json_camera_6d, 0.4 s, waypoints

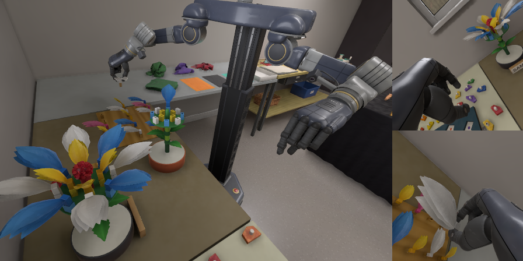R -357 -241 884, -21 65 73, -92 13 -38, 3, tips 15 34 124, 16 58 125, 7 45 63, -10 43 56, -22 42 51. L 207 42 430, -38 84 38, 78 8 62, 19, tips 15 -23 125, 15 -71 126, 7 -44 74, -10 -40 66, -21 -39 59. Base. Camera 625, 9 -82 -57
{"right": {"position": [-0.357, -0.241, 0.884], "rotation": [0.339, 0.749, -0.569, -0.917, 0.128, -0.378], "gripper": 0.003, "thumb": [0.015, 0.034, 0.124], "index": [0.016, 0.058, 0.125], "middle": [0.007, 0.045, 0.063], "ring": [-0.010, 0.043, 0.056], "little": [-0.022, 0.042, 0.051]}, "left": {"position": [0.207, 0.042, 0.430], "rotation": [-0.488, -0.533, 0.692, 0.784, 0.082, 0.616], "gripper": 0.019, "thumb": [0.015, -0.023, 0.125], "index": [0.015, -0.071, 0.126], "middle": [0.007, -0.044, 0.074], "ring": [-0.010, -0.040, 0.066], "little": [-0.021, -0.039, 0.059]}, "base": [0.000, 0.000, 0.000]}

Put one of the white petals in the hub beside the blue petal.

{"right": {"position": [-0.278, -0.261, 0.820], "rotation": [0.696, 0.624, -0.356, -0.656, 0.350, -0.668], "gripper": 0.000, "thumb": [0.015, 0.040, 0.122], "index": [0.017, 0.052, 0.122], "middle": [0.007, 0.045, 0.063], "ring": [-0.011, 0.042, 0.056], "little": [-0.022, 0.042, 0.051]}, "left": {"position": [0.207, 0.042, 0.430], "rotation": [-0.488, -0.533, 0.691, 0.784, 0.082, 0.616], "gripper": 0.019, "thumb": [0.015, -0.023, 0.125], "index": [0.015, -0.070, 0.126], "middle": [0.007, -0.044, 0.075], "ring": [-0.010, -0.040, 0.066], "little": [-0.021, -0.039, 0.059]}, "base": [0.000, 0.000, 0.000]}
